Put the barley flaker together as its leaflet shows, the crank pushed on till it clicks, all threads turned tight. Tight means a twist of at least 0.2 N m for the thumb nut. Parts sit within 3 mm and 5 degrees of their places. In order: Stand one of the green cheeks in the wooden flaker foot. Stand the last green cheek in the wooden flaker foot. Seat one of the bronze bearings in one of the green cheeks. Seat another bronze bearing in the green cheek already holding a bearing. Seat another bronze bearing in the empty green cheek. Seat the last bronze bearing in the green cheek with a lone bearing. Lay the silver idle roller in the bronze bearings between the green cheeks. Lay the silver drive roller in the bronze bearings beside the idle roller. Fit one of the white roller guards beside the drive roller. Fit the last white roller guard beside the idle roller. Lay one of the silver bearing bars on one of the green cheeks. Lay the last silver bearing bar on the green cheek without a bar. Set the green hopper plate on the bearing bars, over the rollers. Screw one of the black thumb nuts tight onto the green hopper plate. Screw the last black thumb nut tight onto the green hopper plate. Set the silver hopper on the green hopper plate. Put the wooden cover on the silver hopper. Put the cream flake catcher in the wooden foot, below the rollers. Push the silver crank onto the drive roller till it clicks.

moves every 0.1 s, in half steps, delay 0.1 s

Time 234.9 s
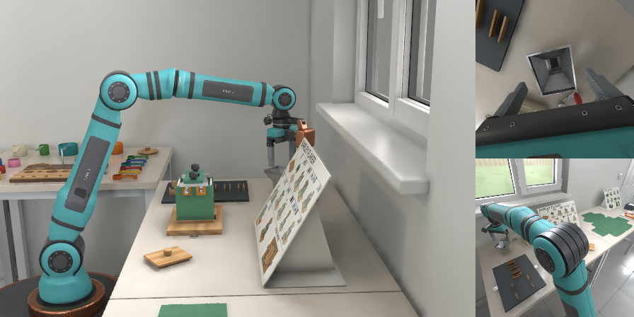C514 R536620726500600500570500572104

R496520498
R496542498
R496556498
R496552498
R497532497500500500500
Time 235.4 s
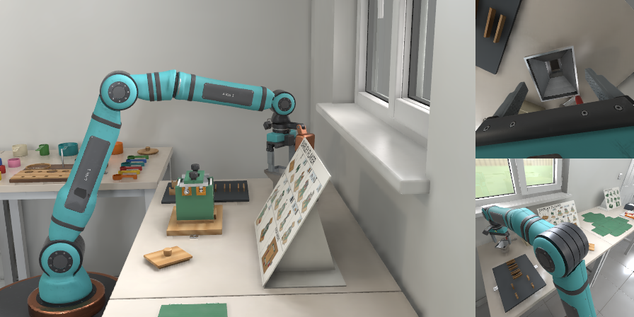C514 R536626725500600500570500572104

R497516497
R499502499
hold
R497496500500500500460
R497496500500500500460
